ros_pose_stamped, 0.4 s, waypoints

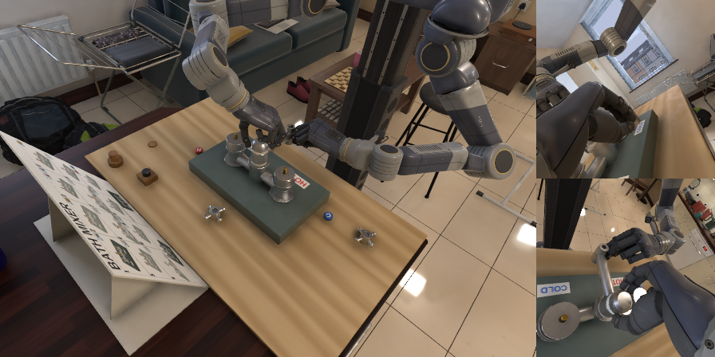R 470 0 174, -1 1 -100, -77 64 1, 41, tips 14 18 125, 24 75 125, 6 75 125, -10 40 66, -22 39 59. L 345 28 125, 13 -70 -70, -12 69 -71, 0, tips 15 -42 124, 24 -52 125, 6 -50 125, -10 -41 61, -22 -40 55. Base. Camera 938 414 713, -53 -43 -73, -68 73 7
right_pose: {position: {x: 0.4698, y: 0.0003, z: 0.1738}, orientation: {x: 0.422, y: -0.906, z: -0.006, w: 0.004}}
right_gripper: {position: 0.0415}
right_thumb: {thumb_x: 0.0144, thumb_y: 0.0184, thumb_z: 0.1246}
right_index: {index_x: 0.0238, index_y: 0.0748, index_z: 0.1253}
right_middle: {middle_x: 0.0061, middle_y: 0.0749, middle_z: 0.1252}
right_ring: {ring_x: -0.0098, ring_y: 0.0401, ring_z: 0.0659}
right_little: {little_x: -0.0216, little_y: 0.0389, little_z: 0.0591}
left_pose: {position: {x: 0.3451, y: 0.0276, z: 0.1250}, orientation: {x: -0.079, y: 0.920, z: -0.383, w: 0.037}}
left_gripper: {position: 0.0000}
left_thumb: {thumb_x: 0.0155, thumb_y: -0.0419, thumb_z: 0.1242}
left_index: {index_x: 0.0236, index_y: -0.0518, index_z: 0.1249}
left_middle: {middle_x: 0.0064, middle_y: -0.0501, middle_z: 0.1251}
left_ring: {ring_x: -0.0098, ring_y: -0.0412, ring_z: 0.0607}
left_little: {little_x: -0.0215, little_y: -0.0403, little_z: 0.0551}
base: {forward: 0.0000, left: 0.0000, turn_left: 0.000}

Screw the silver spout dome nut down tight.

right_pose: {position: {x: 0.4696, y: -0.0007, z: 0.1741}, orientation: {x: 0.413, y: -0.911, z: -0.005, w: 0.001}}
right_gripper: {position: 0.0297}
right_thumb: {thumb_x: 0.0152, thumb_y: 0.0254, thumb_z: 0.1246}
right_index: {index_x: 0.0238, index_y: 0.0688, index_z: 0.1253}
right_middle: {middle_x: 0.0061, middle_y: 0.0689, middle_z: 0.1252}
right_ring: {ring_x: -0.0099, ring_y: 0.0411, ring_z: 0.0654}
right_little: {little_x: -0.0211, little_y: 0.0392, little_z: 0.0592}
left_pose: {position: {x: 0.3452, y: 0.0274, z: 0.1253}, orientation: {x: -0.079, y: 0.920, z: -0.383, w: 0.037}}
left_gripper: {position: 0.0005}
left_thumb: {thumb_x: 0.0154, thumb_y: -0.0463, thumb_z: 0.1230}
left_index: {index_x: 0.0224, index_y: -0.0498, index_z: 0.1245}
left_middle: {middle_x: 0.0061, middle_y: -0.0479, middle_z: 0.1240}
left_ring: {ring_x: -0.0099, ring_y: -0.0407, ring_z: 0.0612}
left_little: {little_x: -0.0213, little_y: -0.0403, little_z: 0.0551}
base: {forward: -0.0001, left: 0.0001, turn_left: 0.000}
